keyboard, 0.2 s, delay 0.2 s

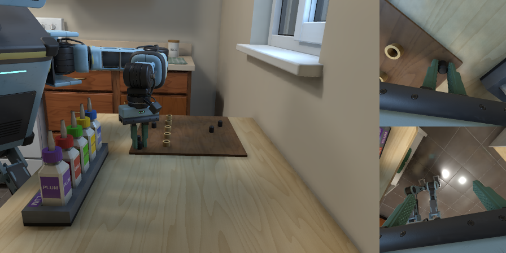R -540 112 454, 0 100 0, -60 0 -80, 110. L -140 347 843, 0 100 0, -88 0 -47, 19. Base. Camera 1153, 1 32 95, 100 -4 0

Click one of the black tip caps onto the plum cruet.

L> a1 r11 s1 x12
